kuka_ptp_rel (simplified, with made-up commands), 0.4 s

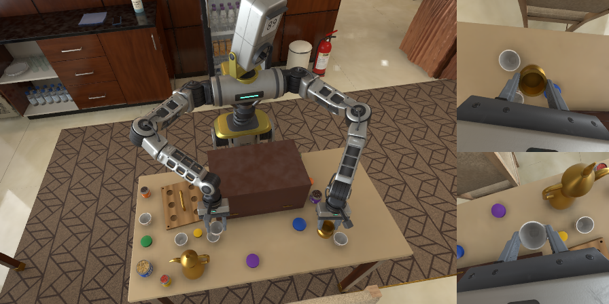R joints 104 41 -123 99 -103 55 66, 526 -211 155, 34 -2 -94, -5 -100 0, 52. L joints 92 32 -117 70 -84 58 28, 577 219 108, 17 -3 -98, -17 -99 0, 51. Torso joints 449. Base. Camera 950 -188 1105, -64 7 -77, 16 99 -5

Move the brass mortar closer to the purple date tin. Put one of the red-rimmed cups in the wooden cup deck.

R: PTP_REL {A1 0.88, A2 18.40, A3 -0.55, A4 14.91, A5 -6.08, A6 0.27, A7 -11.05}
R: GRIP(41.7)
L: PTP_REL {A1 1.33, A2 12.63, A3 -0.68, A4 4.66, A5 -0.13, A6 -0.56, A7 -8.47}
L: GRIP(40.9)
